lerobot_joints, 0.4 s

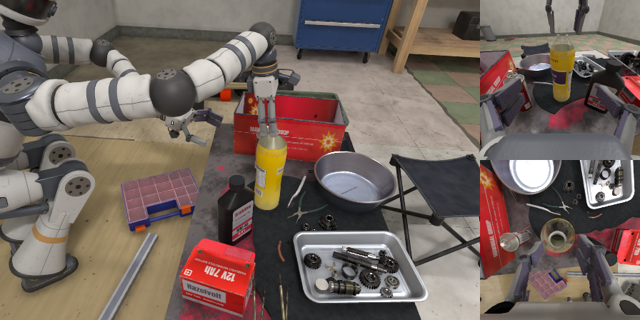R joints 150 48 89 62 -96 -97 -116, 626 -417 514, 11 -14 -98, -79 -62 0, 60. L joints 127 -2 72 87 -10 32 -80, 548 -260 437, 50 -83 -26, -85 -52 0, 120. Torso joints 22. Camera 71 -919 955, 53 59 -61, 76 -65 3
{"right_j1.pos": 149.9, "right_j2.pos": 48.5, "right_j3.pos": 89.0, "right_j4.pos": 61.7, "right_j5.pos": -95.8, "right_j6.pos": -96.7, "right_j7.pos": -115.9, "right_grip.pos": 50, "left_j1.pos": 127.4, "left_j2.pos": -1.6, "left_j3.pos": 72.3, "left_j4.pos": 86.9, "left_j5.pos": -10.0, "left_j6.pos": 31.6, "left_j7.pos": -80.3, "left_grip.pos": 100, "t1.pos": 22.3}

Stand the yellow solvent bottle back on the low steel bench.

{"right_j1.pos": 155.7, "right_j2.pos": 53.1, "right_j3.pos": 89.1, "right_j4.pos": 73.8, "right_j5.pos": -93.2, "right_j6.pos": -102.7, "right_j7.pos": -108.9, "right_grip.pos": 83, "left_j1.pos": 127.4, "left_j2.pos": -1.6, "left_j3.pos": 72.3, "left_j4.pos": 86.9, "left_j5.pos": -9.9, "left_j6.pos": 31.6, "left_j7.pos": -80.3, "left_grip.pos": 100, "t1.pos": 22.4}
